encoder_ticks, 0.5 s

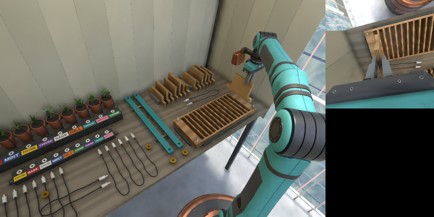R joints 34 2 93 0 84 -47, 578 -345 199, 0 0 -100, -23 97 0, 13. Base. Camera -26 397 805, 66 -27 -70, -36 -93 3
2432,2076,3108,2050,3006,1512,13,0,0,2048

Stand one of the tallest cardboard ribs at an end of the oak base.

2448,2075,3174,2050,2943,1496,10,0,0,2048
